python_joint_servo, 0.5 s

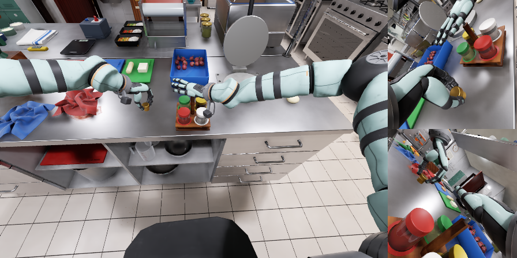R joints 95 51 -103 97 0 -19 112, 593 -27 963, 33 33 -88, 62 63 47, 23, tips 47 87 63, 22 118 85, 4 128 86. L joints 98 59 -98 94 -101 38 -170, 577 130 962, 0 0 -100, -77 64 0, 22, tips 12 -20 105, 18 -54 106, 3 -55 106. Torso joints 249. Base. Head -6 46. Camera 136 -8 1367, 60 -7 -80, -10 -100 1
right.servo_j([1.665, 0.890, -1.798, 1.692, 0.005, -0.325, 1.957])
right.gripper.move(0.023)
right.move_thumb(0.047, 0.087, 0.063)
right.move_index(0.022, 0.118, 0.085)
right.move_middle(0.004, 0.128, 0.086)
left.servo_j([1.717, 1.030, -1.718, 1.643, -1.768, 0.667, -2.963])
left.gripper.move(0.022)
left.move_thumb(0.012, -0.020, 0.105)
left.move_index(0.018, -0.054, 0.106)
left.move_middle(0.003, -0.055, 0.106)
torso.move(0.249)
base.move(0.000, 0.000, 0.000)
head.move(-0.098, 0.798)

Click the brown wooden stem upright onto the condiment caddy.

right.servo_j([1.633, 0.881, -1.781, 1.678, -0.013, -0.326, 1.950])
right.move_index(0.022, 0.120, 0.082)
left.gripper.move(0.007)
left.move_thumb(0.012, -0.031, 0.102)
left.move_index(0.018, -0.048, 0.104)
left.move_middle(0.003, -0.050, 0.104)
